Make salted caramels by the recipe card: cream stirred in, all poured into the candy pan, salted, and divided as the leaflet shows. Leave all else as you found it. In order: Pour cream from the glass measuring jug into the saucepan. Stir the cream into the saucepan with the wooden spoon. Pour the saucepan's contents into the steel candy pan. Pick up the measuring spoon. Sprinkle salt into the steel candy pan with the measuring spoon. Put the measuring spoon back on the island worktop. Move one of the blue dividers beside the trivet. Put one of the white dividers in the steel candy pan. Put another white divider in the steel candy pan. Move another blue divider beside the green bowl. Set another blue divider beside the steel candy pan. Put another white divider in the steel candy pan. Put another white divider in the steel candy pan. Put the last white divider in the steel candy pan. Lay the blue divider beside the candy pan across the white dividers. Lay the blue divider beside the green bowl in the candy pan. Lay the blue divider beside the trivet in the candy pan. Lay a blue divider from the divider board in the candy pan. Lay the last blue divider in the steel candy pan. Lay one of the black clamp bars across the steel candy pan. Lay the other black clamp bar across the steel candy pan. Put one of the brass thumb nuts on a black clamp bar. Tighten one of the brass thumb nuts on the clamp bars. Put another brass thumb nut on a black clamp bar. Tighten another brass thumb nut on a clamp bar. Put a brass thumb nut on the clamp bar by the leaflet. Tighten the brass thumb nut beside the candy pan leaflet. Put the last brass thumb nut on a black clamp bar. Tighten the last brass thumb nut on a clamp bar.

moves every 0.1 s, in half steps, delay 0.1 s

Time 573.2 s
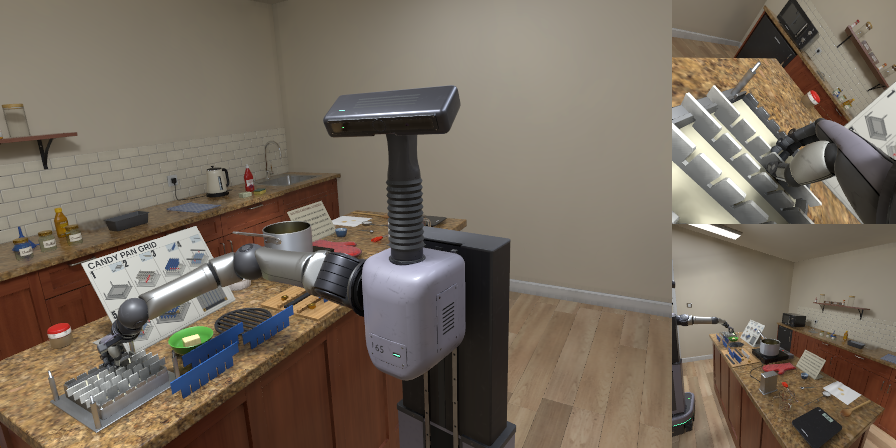C515 R347650510490599503418490556008t513529604i520549606m506549605r492534554e439592524

R502416498500498500500
R502402498500488500500
R502410500500472500500
R504436500500454500500
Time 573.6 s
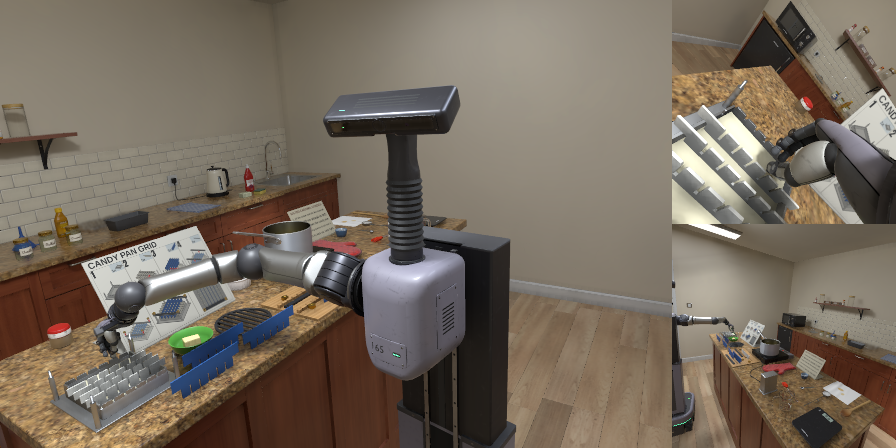C515 R347638510490599503417490554008t513529605i520549606m505550605r492534555e441593526

R502464500502442500500
R502482500502434500500
R502490500502432500500
R502494500500442500500
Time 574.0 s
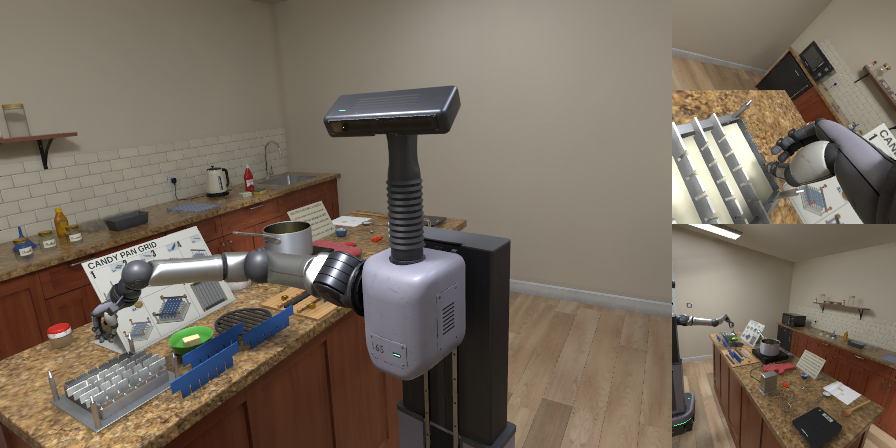C515 R347630510490599500404490525008t513529605i520549606m505550606r492534555e445598530

hold
R500498498500486500500
hold
hold
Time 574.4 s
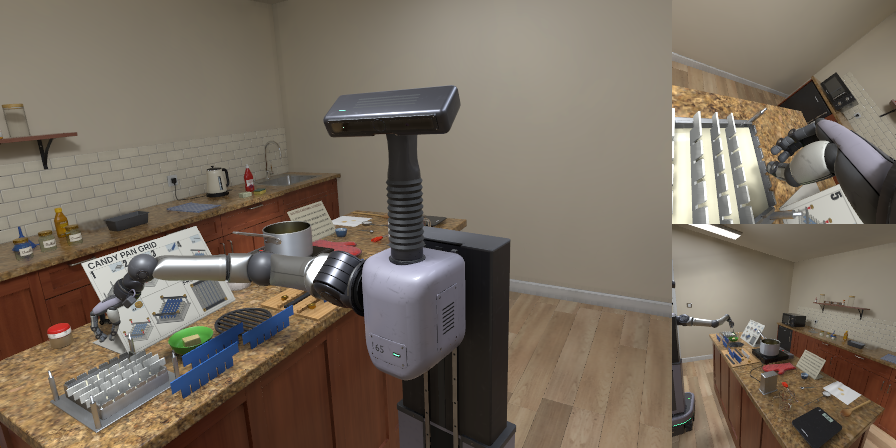C515 R347629510490600497400490499008t513529605i520549606m505550606r492534555e446599531

hold
R502498500
B498500497
B494499488
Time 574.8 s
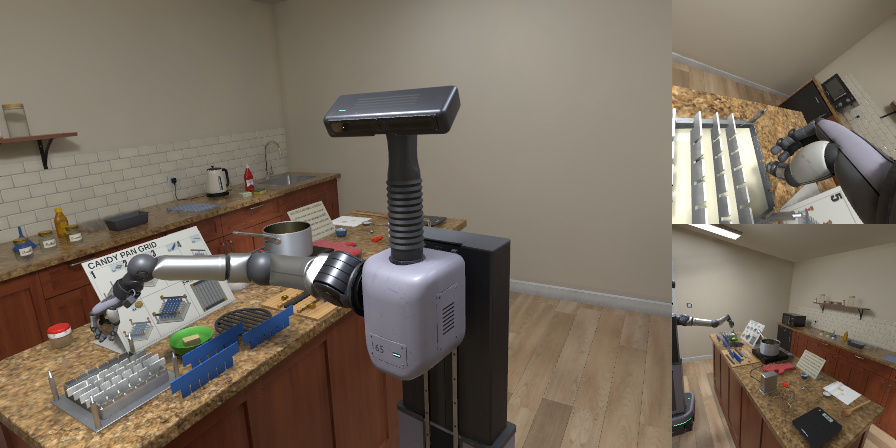C515 R347629510490600497400490499008t513529605i520549606m505550606r492534555e446599531

B488499476
B482498464
B477498453
B473498443
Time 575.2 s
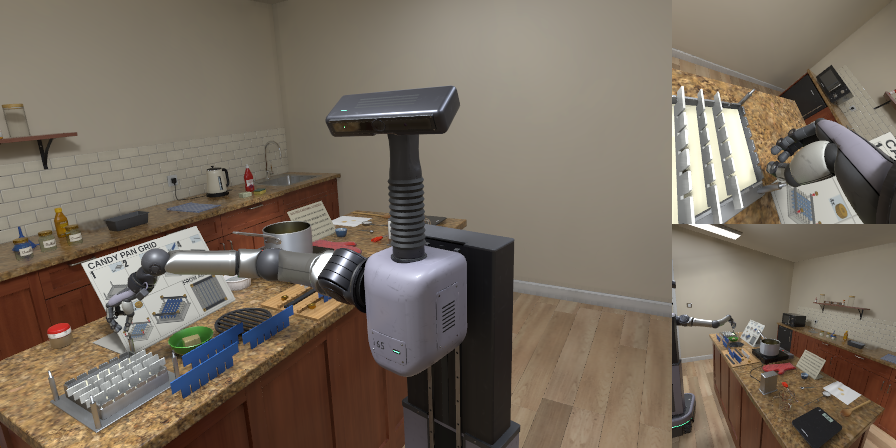C515 R352629526491600498401491506008t513529605i520549606m505550606r492534555e453599540

B469498435
B465498429
B463498425
B463498423
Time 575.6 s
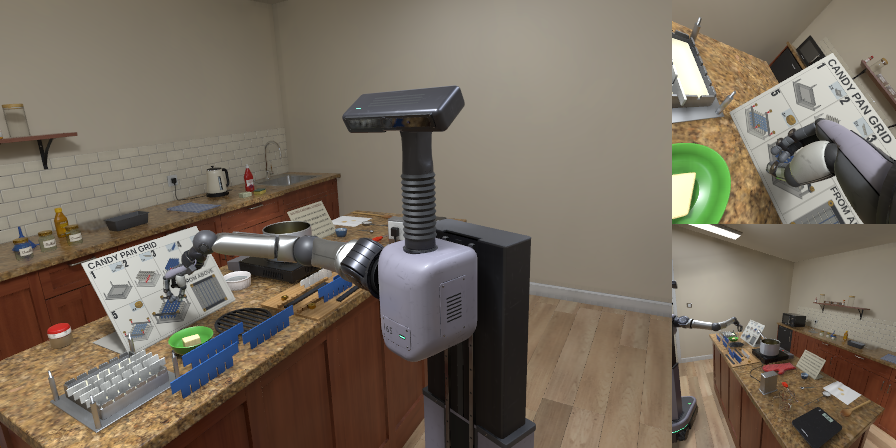C515 R376629570490600500403491524008t513529605i520549606m505550606r492534555e478599565

B463498423
B463498424
B465498428
B468498434
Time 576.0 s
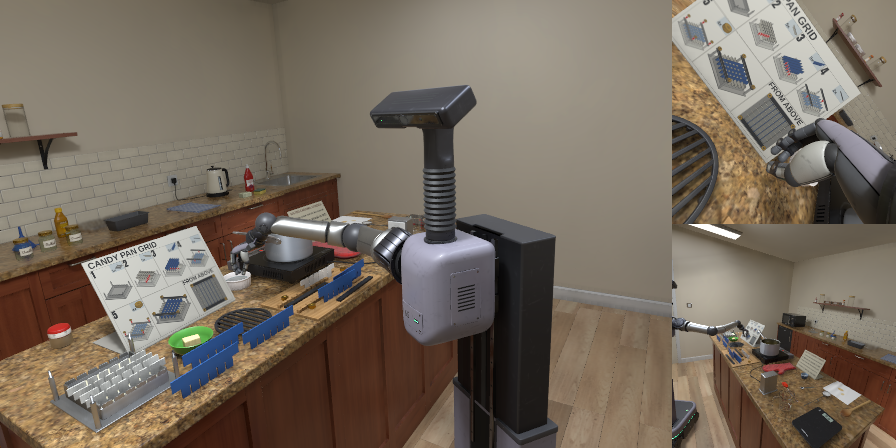C515 R416629616490600502412491546008t513529605i520549606m505550606r492534555e513599587

B472498442
B476498451
B481499461
B486499472
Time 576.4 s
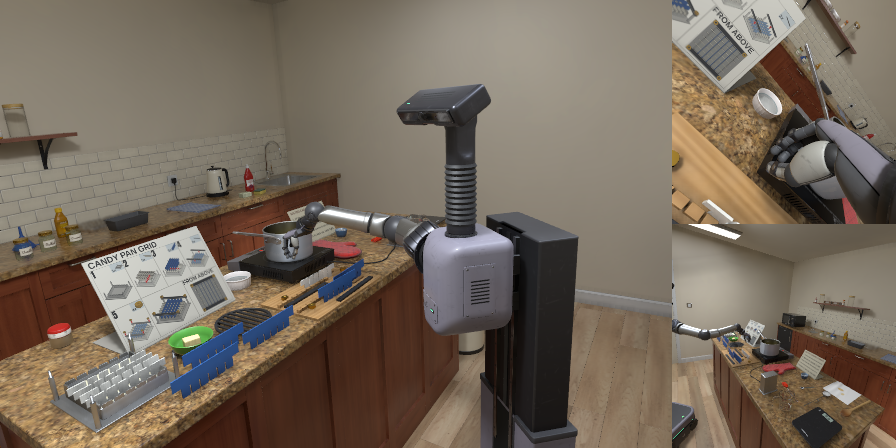C515 R453629644491599504421490561008t513529605i520549606m505550606r492534555e544599599

B493499485
hold
hold
hold
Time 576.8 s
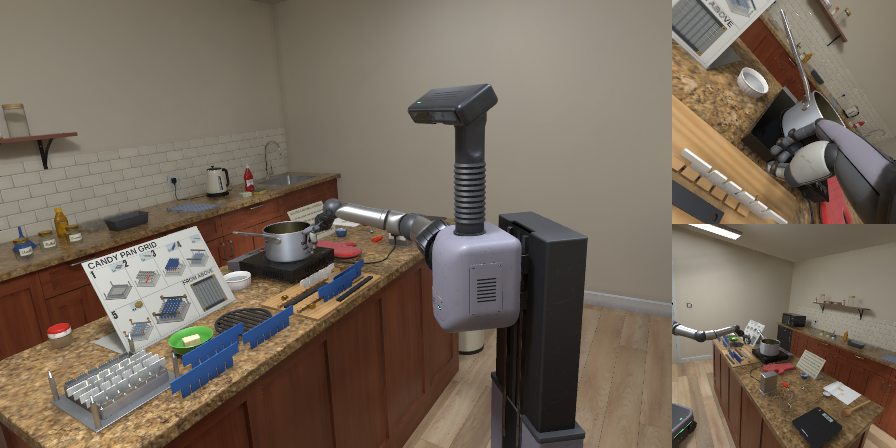C515 R466629652491599504425490565008t513529605i520549606m505550606r492534555e553599601

hold
hold
hold
hold
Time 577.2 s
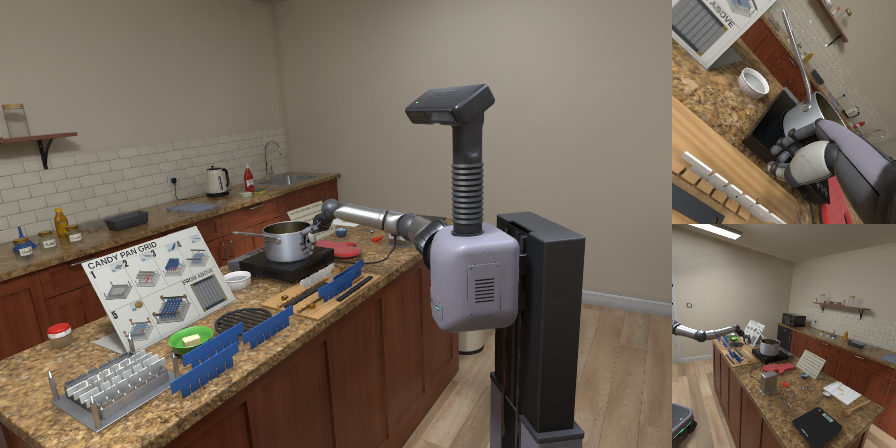C515 R465629651491600504425490565008t513529605i520549606m505550606r492534555e553599601

R520520482506494503500t500497500i500503500m500503500
R540536468510488505500
R541536470510488505500
R526518481
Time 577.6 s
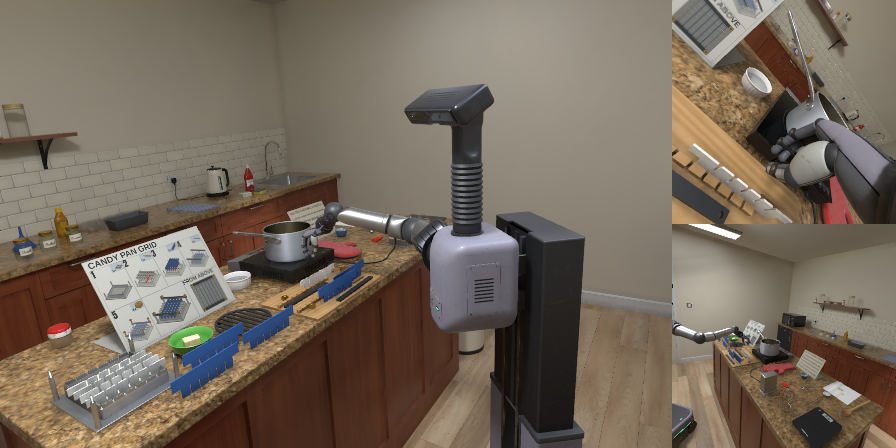C515 R468632649490599507423488563012t513527605i520551606m505552605r492534555e558605600

R509508491
R503504494
hold
hold
